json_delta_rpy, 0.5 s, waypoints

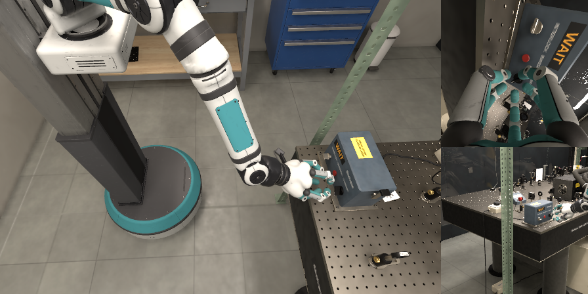R 711 -375 962, 87 0 -49, 38 -63 68, 32, tips 0 -24 147, 23 -7 147, 14 19 147, -13 19 146, -22 -7 147. Camera 401 -654 1614, 2 54 -84, 100 -5 0

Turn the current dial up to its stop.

{"arm": {"position": {"x": 8.5, "y": -12.9, "z": -1.1}, "rotation": {"roll": -21.7, "pitch": -2.1, "yaw": 11.2}, "thumb": {"thumb_x": 0.0, "thumb_y": 0.4, "thumb_z": 0.0}, "index": {"index_x": 0.5, "index_y": 0.0, "index_z": 0.1}, "middle": {"middle_x": 0.3, "middle_y": -0.7, "middle_z": 0.0}, "ring": {"ring_x": 0.0, "ring_y": -0.3, "ring_z": 0.0}, "little": {"little_x": 0.3, "little_y": 0.1, "little_z": 0.0}}}
